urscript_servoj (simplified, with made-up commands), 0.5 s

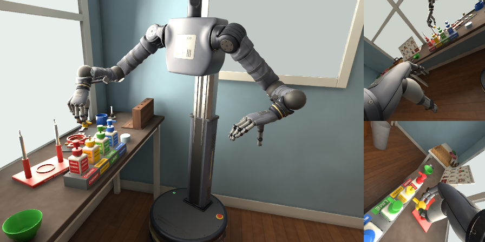R joints 27 41 -31 98 -127 64 172, 555 -225 1002, -1 1 -100, 81 58 0, 17, tips 15 32 124, 24 64 126, 7 64 125, -10 42 56, -22 42 51. L joints -36 33 46 109 97 -81 -72, 290 431 1016, 18 -19 -97, -65 72 -26, 96, tips 15 12 123, 21 -106 124, 4 -106 125, -13 -107 122, -28 -104 102. Torso joints 874. Base. Camera 1079 714 1362, -76 -56 -33, -61 79 4
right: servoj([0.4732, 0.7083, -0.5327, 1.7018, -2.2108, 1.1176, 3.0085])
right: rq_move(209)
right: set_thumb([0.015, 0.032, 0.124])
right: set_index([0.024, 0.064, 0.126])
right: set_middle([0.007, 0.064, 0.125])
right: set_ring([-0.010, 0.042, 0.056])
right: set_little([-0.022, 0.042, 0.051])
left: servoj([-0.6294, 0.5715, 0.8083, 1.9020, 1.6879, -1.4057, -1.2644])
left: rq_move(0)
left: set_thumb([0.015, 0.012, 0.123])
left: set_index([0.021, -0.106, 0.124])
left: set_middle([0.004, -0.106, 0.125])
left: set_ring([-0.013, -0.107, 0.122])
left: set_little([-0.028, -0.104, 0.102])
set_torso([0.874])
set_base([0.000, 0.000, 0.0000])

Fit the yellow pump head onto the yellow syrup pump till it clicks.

right: servoj([0.4932, 0.4301, -0.4822, 1.6160, -2.4410, 1.2201, 3.0039])
right: rq_move(250)
right: set_thumb([0.021, 0.060, 0.112])
right: set_index([0.021, 0.046, 0.119])
right: set_middle([0.006, 0.049, 0.119])
right: set_ring([-0.011, 0.042, 0.056])
right: set_little([-0.021, 0.042, 0.051])
left: servoj([-0.6308, 0.5708, 0.8094, 1.9051, 1.6882, -1.4056, -1.2628])
set_base([0.000, 0.000, -0.0002])
